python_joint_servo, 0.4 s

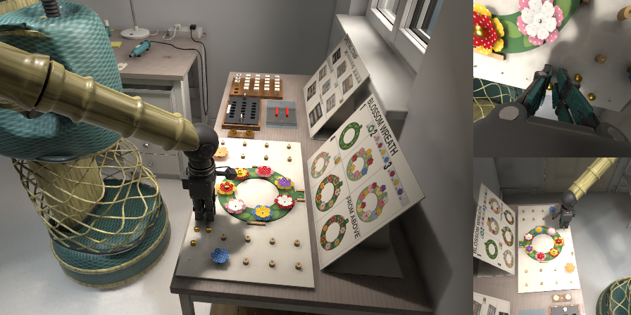R joints 145 46 17 116 -65 -53 32, 642 -366 35, 0 0 -100, 13 -99 0, 13. Torso joints 445. Camera 856 -939 694, -17 77 -61, 98 22 0
arm.servo_j([2.525, 0.796, 0.297, 2.033, -1.137, -0.932, 0.552])
arm.gripper.move(0.013)
torso.move(0.445)

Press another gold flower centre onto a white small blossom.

arm.servo_j([2.539, 0.805, 0.308, 2.033, -1.131, -0.957, 0.540])
arm.gripper.move(0.009)
